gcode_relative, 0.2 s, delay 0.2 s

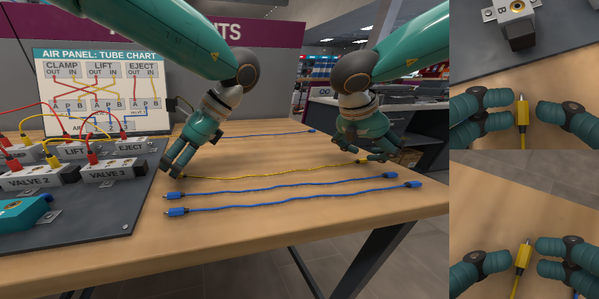R 547 -363 876, 20 -57 -80, -85 -51 14, 20, tips 0 -19 130, 12 18 131, -12 18 131. L 484 113 875, -2 58 -81, 98 -13 -12, 18, tips 0 19 129, 12 -16 130, -12 -16 130. Base. Head 0 26. Camera 200 0 1057, 90 0 -43, 0 -100 0

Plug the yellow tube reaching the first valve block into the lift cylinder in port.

T2 G91 G1 X-1.0 Y-0.4 Z0.0 A0.0 B0.0 C0.0 S18.9
